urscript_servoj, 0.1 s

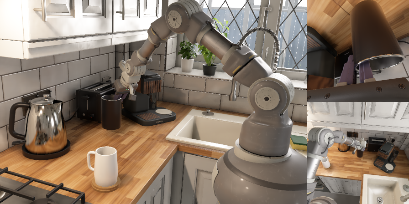R joints 9 50 -16 87 14 6 4, 674 -271 173, 53 -35 -77, 54 84 -1, 13. Torso joints 273. Camera 40 925 564, 34 -89 -28, -93 -37 4
servoj([0.1629, 0.8704, -0.2878, 1.5228, 0.2452, 0.1013, 0.0637])
rq_move(220)
set_torso([0.273])

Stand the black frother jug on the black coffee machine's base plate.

servoj([0.1909, 0.8161, -0.2640, 1.5962, 0.2385, 0.0720, 0.0473])
rq_move(255)
